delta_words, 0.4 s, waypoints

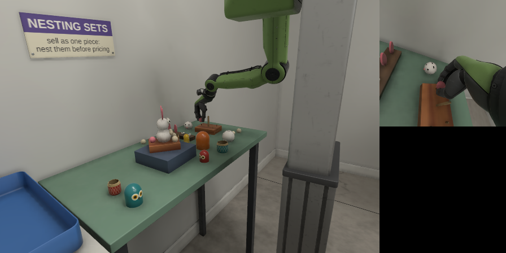R 46 311 1144, 0 100 0, -47 0 88, 18, tips 15 28 125, 24 61 126, 6 61 125, -11 43 56. Base. Camera 376, -1 29 96, 100 5 0

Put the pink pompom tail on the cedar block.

R right 1 down 6 away 1 tipaway 0 close 15t502514497i499491498m500494498r500500500 B500500500
